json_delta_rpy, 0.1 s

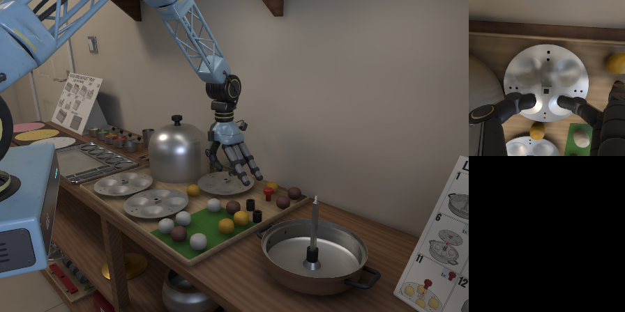R 636 450 876, 0 -1 -100, 38 -92 1, 35, tips 0 -30 158, 30 121 160, 0 28 160, -30 124 158. Camera 260 -597 1328, 34 88 -34, 93 -37 -1

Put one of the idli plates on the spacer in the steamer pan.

{"arm": {"position": {"x": -0.1, "y": 0.2, "z": -7.8}, "rotation": {"roll": -0.1, "pitch": 0.1, "yaw": -0.2}}}
